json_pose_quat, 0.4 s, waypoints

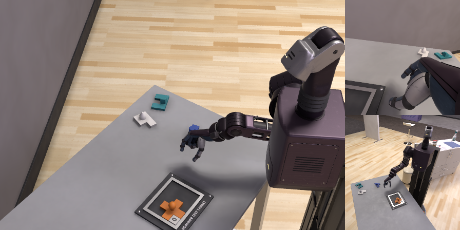R 343 -232 85, 39 42 -82, 74 -67 0, 31, tips 13 10 104, 13 69 105, 5 36 62, -9 34 55, -18 33 50. Base. Camera 280 820 1282, 8 -72 -69, -99 -10 -1
{"arm": {"position": [0.343, -0.232, 0.085], "rotation": [0.121, -0.872, -0.386, -0.276], "gripper": 0.031, "thumb": [0.013, 0.010, 0.104], "index": [0.013, 0.069, 0.105], "middle": [0.005, 0.036, 0.062], "ring": [-0.009, 0.034, 0.055], "little": [-0.018, 0.033, 0.050]}, "base": [0.000, 0.000, 0.000]}

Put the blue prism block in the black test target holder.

{"arm": {"position": [0.327, -0.299, 0.088], "rotation": [0.056, -0.937, -0.179, -0.294], "ring": [-0.009, 0.034, 0.056], "little": [-0.018, 0.032, 0.050]}}
